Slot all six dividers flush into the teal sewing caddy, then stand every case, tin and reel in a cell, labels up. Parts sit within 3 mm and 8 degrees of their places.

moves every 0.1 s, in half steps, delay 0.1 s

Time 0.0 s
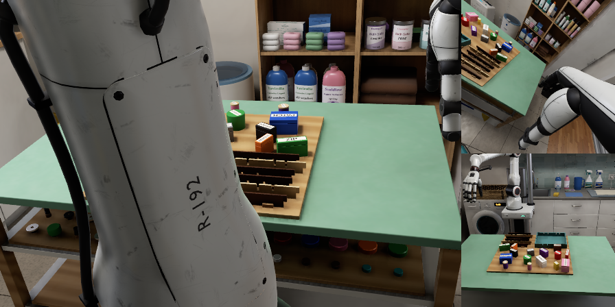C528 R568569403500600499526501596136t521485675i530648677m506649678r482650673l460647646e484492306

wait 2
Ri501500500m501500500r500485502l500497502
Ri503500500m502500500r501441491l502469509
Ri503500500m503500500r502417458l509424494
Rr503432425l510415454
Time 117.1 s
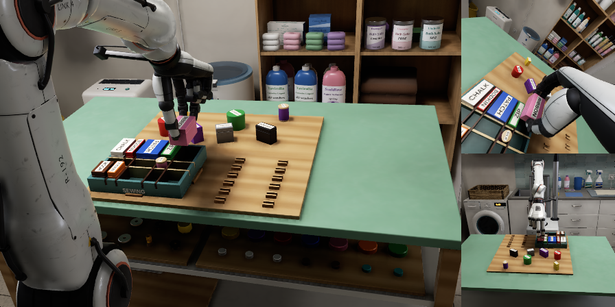C528 R465612495501600502526498597065t521522676i534608678m509608677r486561580l469560572e440519362

R504500491
R502498499
hold
hold
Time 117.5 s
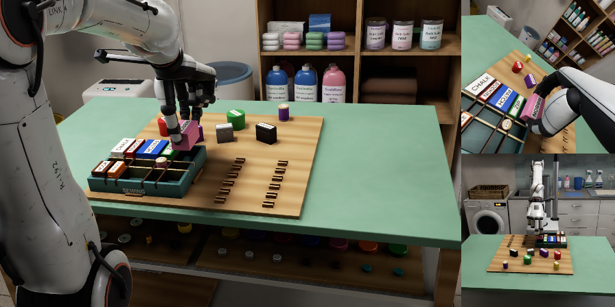C528 R465613493501600501526499597065t521522676i534608678m509608677r486561580l469560572e440519362

R501498498498500501500
R501508498
R500528500499500498500
R500540500
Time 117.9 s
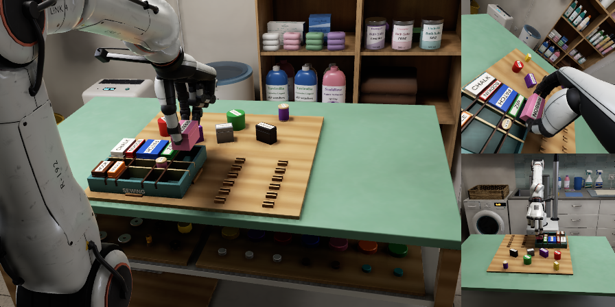C528 R465613493501600499526500597065t521522676i534608678m509608677r486561580l469560572e440519362

R500532500502500499500
R499520498
R501518498
R502518499
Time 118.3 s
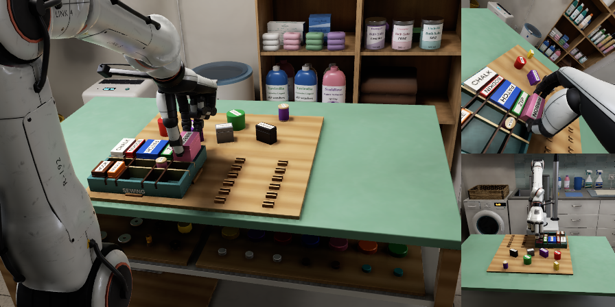C528 R465621493502600500526500597065t521522676i534608678m509608677r486561580l469560572e441519365

R500520500
R499518498
hold
hold
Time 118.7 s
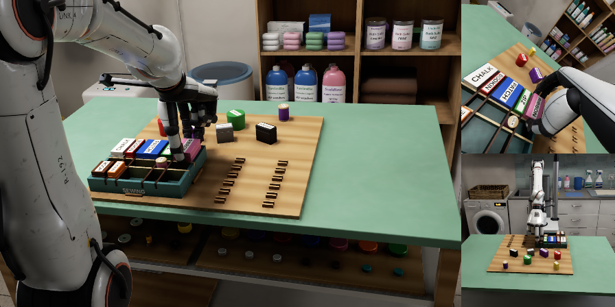C528 R465625493502600500526500597064t521522676i534608678m509608677r486561580l469560572e441519367

Rt502516498i499492499
hold
Rt501509499i499495499m500495499
Rt500502500i500499500m500499500
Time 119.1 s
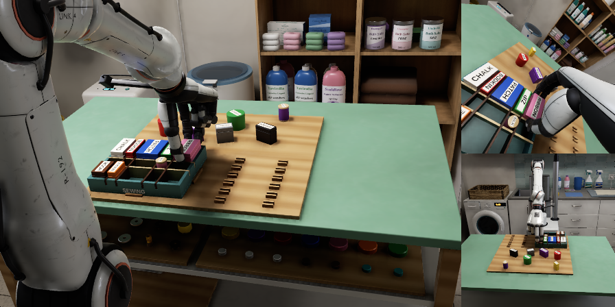C528 R465625493502600500526499597065t522522677i534608678m509608677r486561580l469560572e441519366

Rt499499500i500501500m500501500
Rt500499500i500502500m500502500
R502496499t500499500i500502500m500503500
R502490499t500498500i500503500m500503500
R500482500t500496500i500504500m500504500
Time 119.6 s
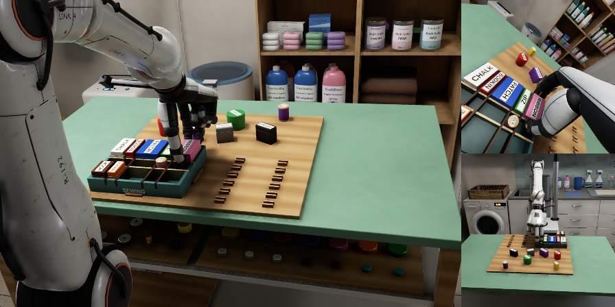C528 R465625493502600500526499597070t522519677i534610678m509611677r486561580l469560572e441519366

R499472498t500498500i500504500r500499502l500499502
R499470498m500503501r500500505l501496504
Rr500499506l500498506
Rr500499504l501497505
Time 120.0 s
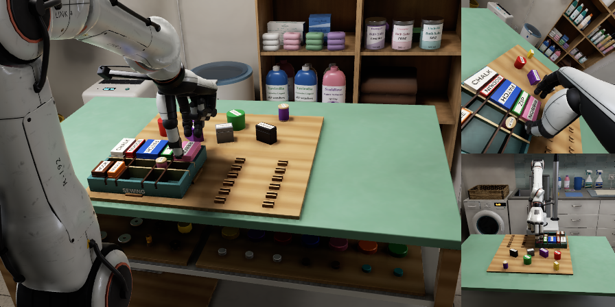C528 R465619493502600500526499597076t522517677i534614678m509615678r486561583l469557575e441519364

Rr500496506l501499507
R502498499t500501500r500497505l501499506
R509494502500502500500t500505500i500495500m500495500r500498507l501500505
R526486512500508500500t500510500i500490500m500490500r500500504
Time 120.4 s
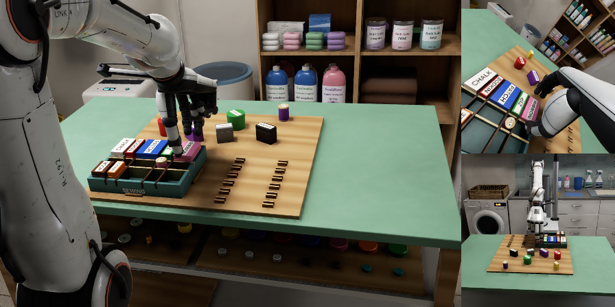C528 R465619493502600500526500597076t522517677i534615678m509615678r486557590l469555582e441519364

R550484524500516500500t500512500i500488500m500488500
R581492540500526500500t500511500i500489500m500489500
R603504553500532500500t500508500i500495500m500494500
R614510560500536500500t500502500i500497500m500497500
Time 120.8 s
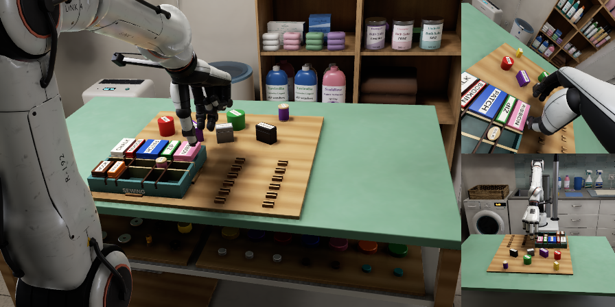C528 R479617500501600499540500592048t522531677i534600678m509601678r486557594l470555585e444520376

R616512560500536500500t500499500
R615512558501536498500t500503499i499497500m500497499r500500499l500500499
R603510551501534496500t499500500i499500500m500499500r499500500l501500500
R575506538501524496500t500505499i500498499m500498499r500500499l500500499
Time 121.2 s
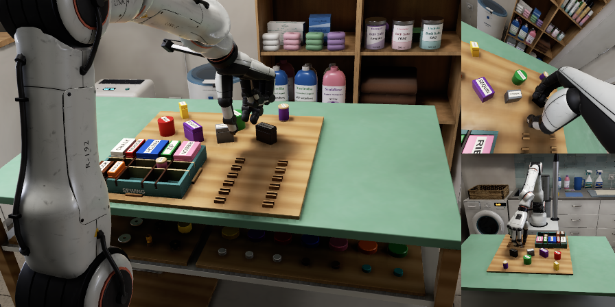C528 R501620511499600498560502580045t522533677i534598678m509599678r486557593l470555585e450523391

R545502521501514496500t500501500i500501500m500501500r500500501l500500501
R521500507
R504498501501502498500
Rl501500500
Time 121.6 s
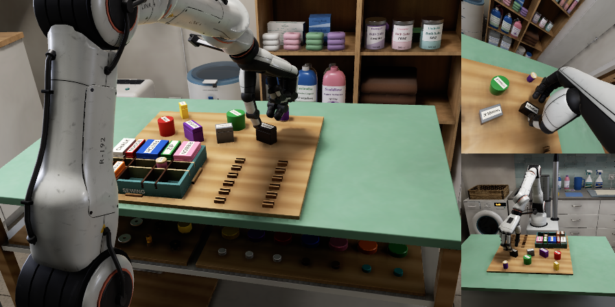C528 R512621517500600498570502571042t522535676i533598678m509598677r486557594l470555585e454526399

hold
hold
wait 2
R498498499
hold
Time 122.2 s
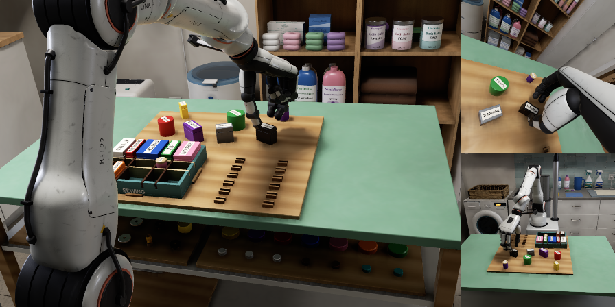C528 R512621517501600498570501571042t522535676i533598678m509598678r486557594l470555585e454526399

hold
hold
R501516498t500503500i500496500m500496500
R501532498502500499500t500504500
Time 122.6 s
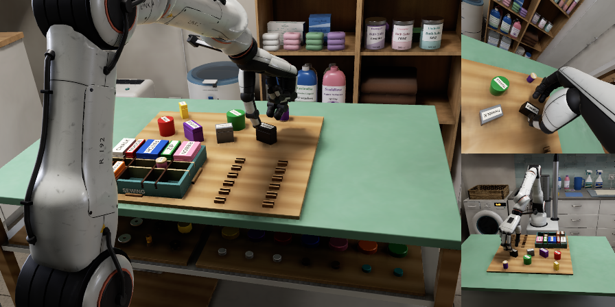C528 R512621517501600498570501571042t522535676i533598678m509598678r486557594l470555585e454526399

R499534498i500496500m500496500
R499522498t500503500i500496500m500496500
R499508498t500503500i500496500m500496500
Ri500495500m500496500
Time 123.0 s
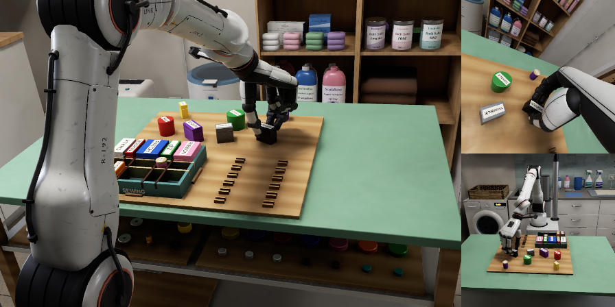C528 R512628517501600499570500571032t522539676i533593678m509592678r486557594l470555585e455527401

Rt500503500i500495500m500496500
Rt499503500i500495500m500496500
Rt499503500i500495500m500496500
R499494498t500503500i500495500m500495500
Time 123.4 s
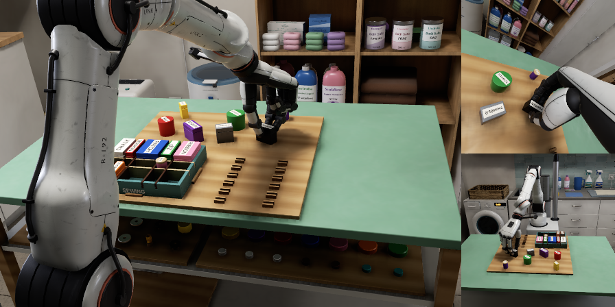C528 R512628517501600499570500571023t521543676i533586678m509587678r486557594l470555585e455527401

R499480496t500501500i500499500m499500500
R494462493500502500500t501507499i500498499m499499499r500501498l500500498
R474442480500512500500t501513497i499496498m500496498r500500496l500500496
R451432464500524500500t502515495i499494497m500494497r500500496l501500496
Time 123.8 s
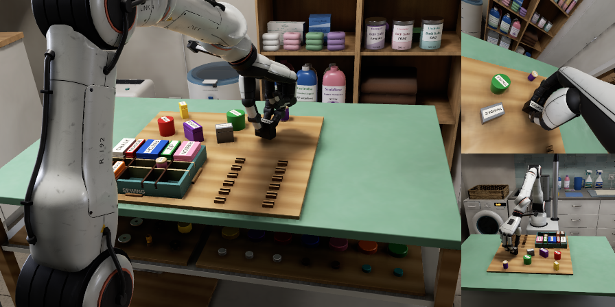C528 R510621516501600499573500568021t521544677i534586678m509587678r486557592l470555583e453525397

R427436445500534500500t501513496i499493498m500493497r500500496l501501496
R411450433498542501500t501514496i499491498m499492497r500500496l501501496
R404472429496546501500r500500496
R402492427496546501500r500501496l500501497
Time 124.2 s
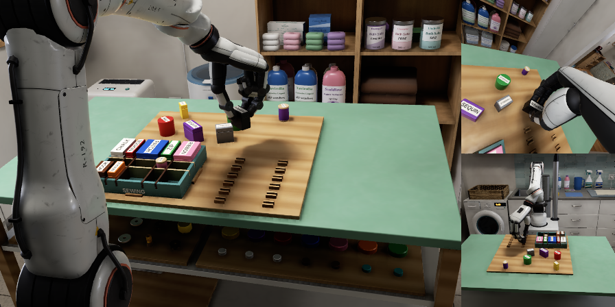C528 R492610503501600500590499544020t521544676i534585678m509586677r486557587l470556578e444521384

R402504427496546501500r500501496l500501497
R403506427496546501500
R403506427496546501500r499501496l500501497
R404506429495546504500
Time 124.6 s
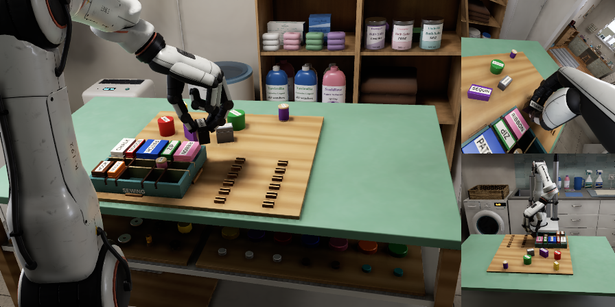C528 R471610487502600501599498510020t521544676i534585678m508586677r486558582l470558575e441520378

R404506429495546504500
R411506433495544504500r500502499l500501499
R430506447495534504500
R455504465495522504500
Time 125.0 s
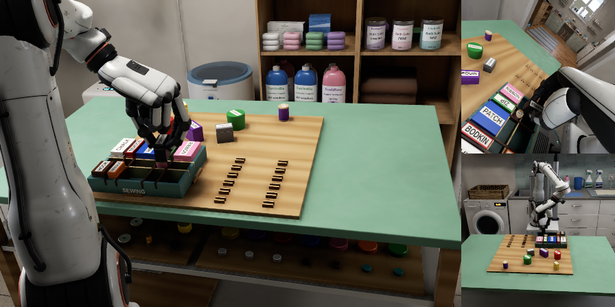C528 R452611473502600500598498479019t521544676i534585678m508586677r486560580l469559573e439520378

R479502483r499502499
hold
R502500499498500501500
hold
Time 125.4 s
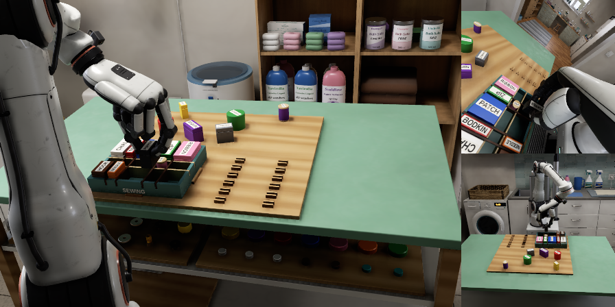C528 R449612471501600498597499475019t521544676i534585678m508586677r485561579l469559573e438520378

hold
R501500498499500502500
hold
R502512499500502500500
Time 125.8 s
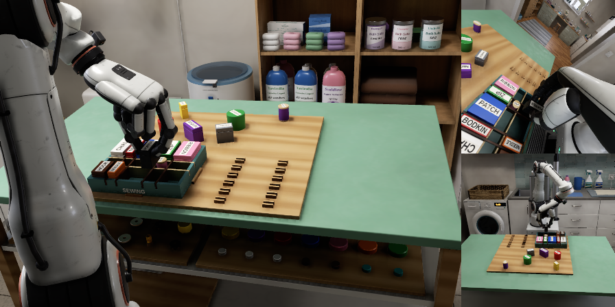C528 R449612471500600497597499475019t521544676i534585678m508586677r485561579l469559573e438520379

R504534499502502499500
R504542499502502499500
R501532498
R501520498
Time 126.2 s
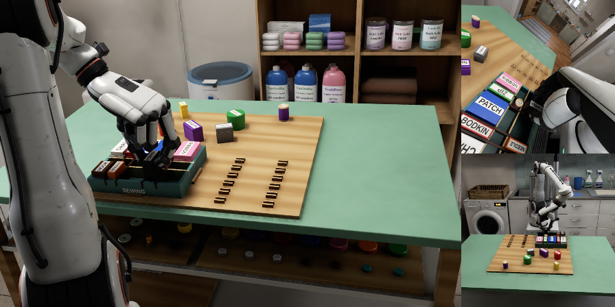C528 R449619471501600498596499473019t521544676i534585678m508586677r485561579l469559573e437520381

R501518498
R501520498
R501522498
R501516498
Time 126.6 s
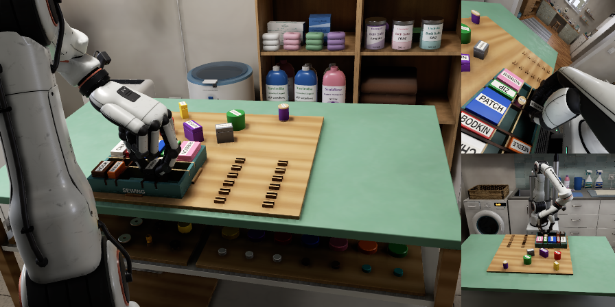C528 R449624471501600498596499473019t521544676i534585678m508586677r485561579l469559573e437521383

hold
hold
Rt500511498i499494498m500495499
R500500500t500504499i500498499m500498499
Rt500500499i500501500m500501500
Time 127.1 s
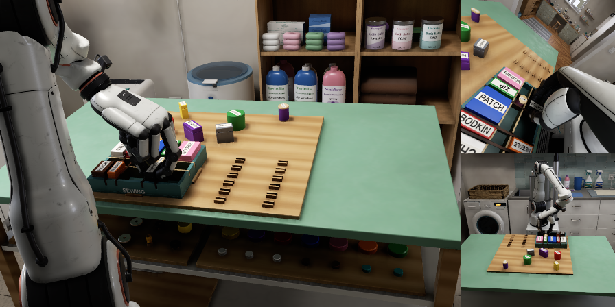C528 R449625471501600498596499473020t521544677i534584678m508585677r485561579l469559573e437521383

R502498499t500499500i500502500m500502500
R501492498t500499500i500502500m500502500
R501484498t500498500i500503500m500503500
R502466499t500495500i500507500m500506500r500499502l500499502
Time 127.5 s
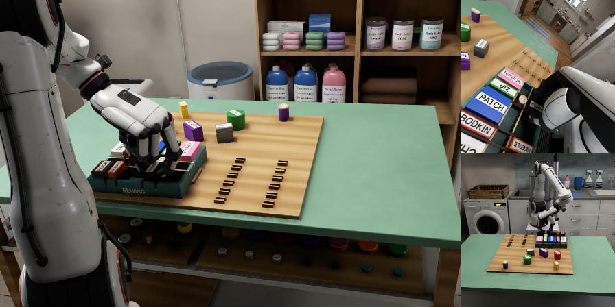C528 R449624471501600498596499473024t521542676i534587678m508588677r485561579l469559573e437521382

R506454507500498500500t500490500i500513500m500511500r500500505l500500504
R518468528500490500500t500486500i500516500m500515501r500498505l501497507
R534490551500482500500t500486500i500516500m500516501r501495506l501499504
R552502577500472500500t501492500r500497506l502497505
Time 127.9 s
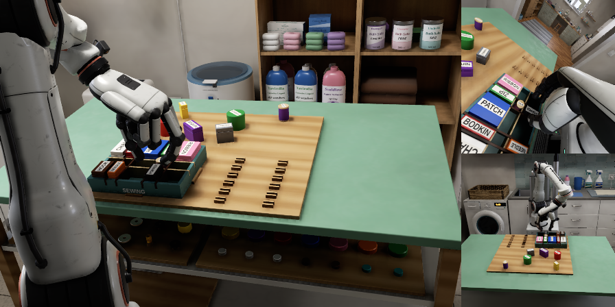C528 R451617474501600499597499476047t521532676i534600678m508599678r485560584l469558577e438520381

R564502597500466500500i500504500r500498505l501498504
R568504604502464499500l501498504
R570506605504462499500r500500503l500500503
R570506605504462499500
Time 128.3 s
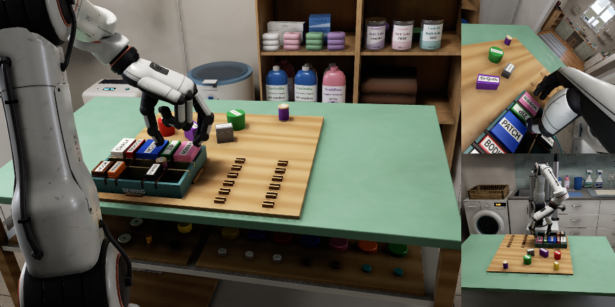C528 R465618496500600497600500504065t522524676i534609678m509610678r486556591l470555583e439524395

R568504604504462499500r500501502
R568504604504462499500
R568504604504462499500l501500500
R568504604506464500500
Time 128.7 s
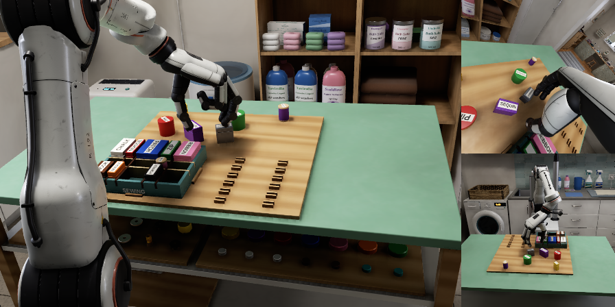C528 R478619517500600496596501528065t522524676i534609678m509610678r486557593l469555585e443528405

R566502598506466500500
R551500573506474498500
R534500549506482498500
R516498522506490498500
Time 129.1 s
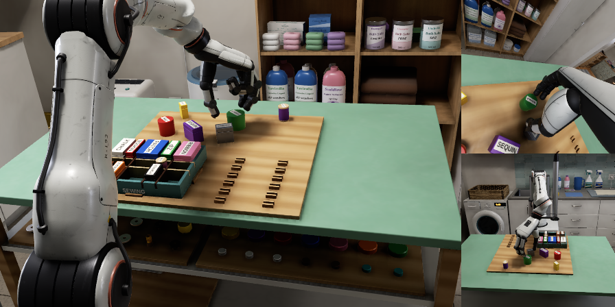C528 R492621538500600496585502552065t522524676i534609678m509610678r486557593l470555585e450537419

R504498507
hold
R499498498
R501502498t500503500i500497500m500497500
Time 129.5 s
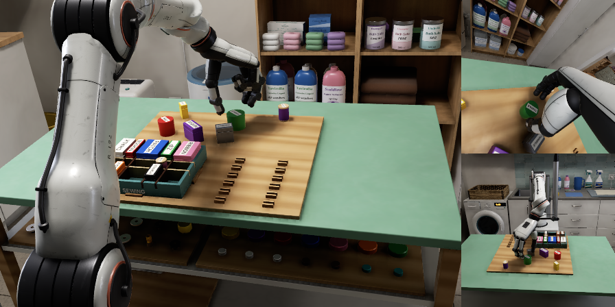C528 R493621541501600498584500555065t522524676i534609678m509610678r486557593l470555585e450537419

R499518498t500505500i500495500m500494500
R499534498i500495500
R499534498t500504500i500495500m500494500
R499522498t499503500i500495500m500494500
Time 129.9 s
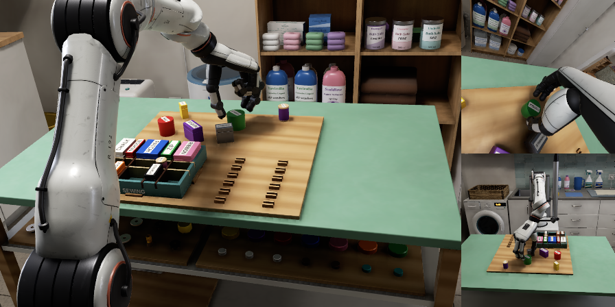C528 R493626541501600498584500555055t522528676i534604678m508604678r486557593l470555585e450537420

R499510496t499503500i500495500m500494500
Rt500504500i500495500m501494500
Rt500504500i500495500m501494500
Rt500504500i500495500m500494500
